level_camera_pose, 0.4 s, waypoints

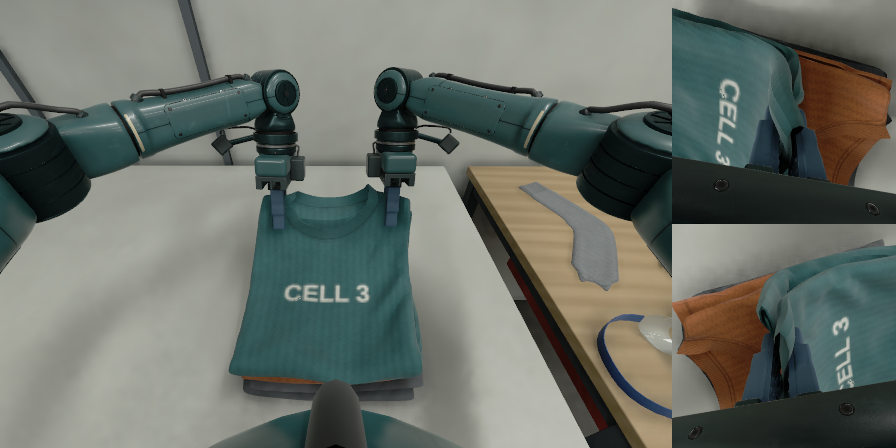R 97 345 401, 0 94 -33, 0 -33 -94, 8. L -100 346 395, -3 95 -31, 1 31 95, 8. Base. Head 0 42. Camera 1336, 0 67 74, 100 0 0
R524586350500594467500467406008 L475586349497595469501531595008 B500500500 E500500

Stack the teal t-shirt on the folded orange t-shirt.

R524597356500593463500463407008 L475596354497593465500535593008 E500499
